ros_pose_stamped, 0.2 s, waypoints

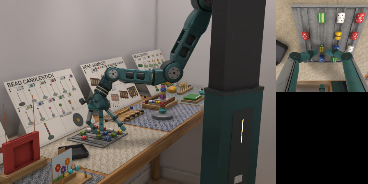R 214 443 49, -5 -4 -100, -2 -100 4, 91, tips 0 -23 152, 20 11 153, -100 58 134. Base. Camera -1124 1095 560, 82 -52 -23, -53 -85 1
pose: {position: {x: 0.2139, y: 0.4426, z: 0.0489}, orientation: {x: 0.999, y: -0.009, z: -0.026, w: 0.019}}
gripper: {position: 0.0909}
thumb: {thumb_x: 0.0000, thumb_y: -0.0234, thumb_z: 0.1522}
index: {index_x: 0.0198, index_y: 0.0114, index_z: 0.1530}
middle: {middle_x: -0.0997, middle_y: 0.0575, middle_z: 0.1337}
base: {forward: 0.0000, left: 0.0000, turn_left: 0.000}

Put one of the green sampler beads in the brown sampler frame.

pose: {position: {x: 0.2139, y: 0.4427, z: 0.0378}, orientation: {x: 0.999, y: -0.009, z: -0.026, w: 0.019}}
gripper: {position: 0.0910}
thumb: {thumb_x: 0.0000, thumb_y: -0.0240, thumb_z: 0.1514}
index: {index_x: 0.0193, index_y: 0.0114, index_z: 0.1530}
middle: {middle_x: -0.0998, middle_y: 0.0578, middle_z: 0.1335}
base: {forward: -0.0001, left: 0.0000, turn_left: 0.000}
